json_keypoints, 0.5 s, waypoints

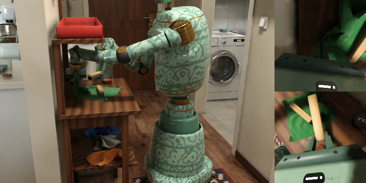R 482 -159 859, 32 50 -80, 85 -53 0, 27. L 627 22 817, 6 -1 -100, -100 0 -6, 2. Base. Camera 572 1622 1324, -17 -93 -31, -98 18 0
{"right": {"points": [443.4, -219.1, 955.9, 461.8, -146.3, 859.4, 501.7, -171.6, 859.5]}, "left": {"points": [620.2, 23.1, 936.5, 615.9, 22.2, 816.1, 637.8, 22.3, 817.3]}, "base": [0.0, 0.0, 0.000]}

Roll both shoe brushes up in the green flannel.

{"right": {"points": [422.9, -223.6, 951.0, 466.6, -163.6, 854.9, 490.2, -192.9, 854.7]}, "left": {"points": [621.1, 23.9, 930.7, 616.0, 23.4, 810.4, 636.0, 23.5, 811.2]}, "base": [0.1, -0.1, 0.000]}
